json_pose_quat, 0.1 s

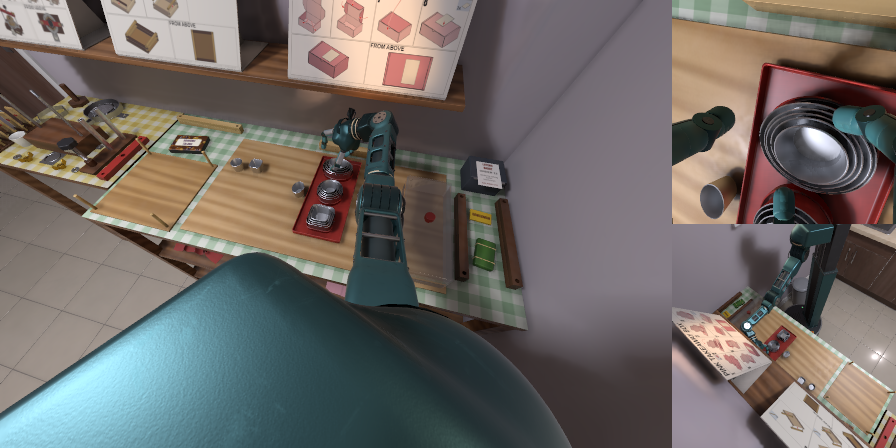R 485 526 91, -11 41 -91, 22 -88 -42, 84, tips 0 -50 153, 43 25 153, -44 25 153. Base. Head 49 59. Camera 75 52 651, 34 39 -85, 75 -66 0
{"arm": {"position": [0.485, 0.526, 0.091], "rotation": [0.215, -0.969, -0.121, 0.028], "gripper": 0.084, "thumb": [0.000, -0.050, 0.153], "index": [0.043, 0.025, 0.153], "middle": [-0.044, 0.025, 0.153]}, "base": [0.000, 0.000, 0.000], "head": [0.852, 1.025]}

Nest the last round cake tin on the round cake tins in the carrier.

{"arm": {"position": [0.488, 0.510, 0.101], "rotation": [0.224, -0.969, -0.101, 0.024], "gripper": 0.085, "thumb": [0.000, -0.051, 0.153], "index": [0.045, 0.026, 0.153], "middle": [-0.045, 0.026, 0.153]}, "head": [0.850, 1.025]}
